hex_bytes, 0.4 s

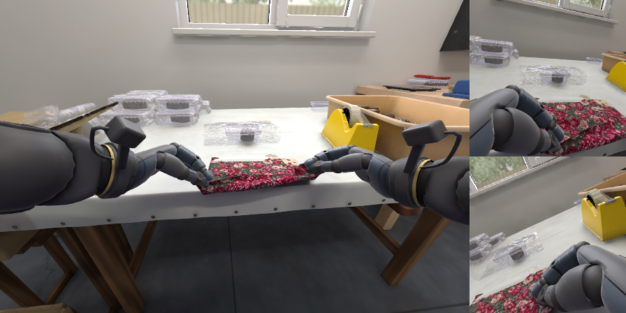R 151 170 278, -80 46 38, 43 1 90, 0, tips 18 40 106, 26 42 107, 7 42 107. L -58 174 248, 73 67 15, 14 6 -99, 0, tips 16 -37 107, 26 -41 107, 7 -41 107. Head -6 27. Camera 988, 0 46 89, 100 0 0

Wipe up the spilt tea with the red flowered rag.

800800800800800800FFF800800800800800800800800800800800800800800800FFF800800800800800800800800800800800
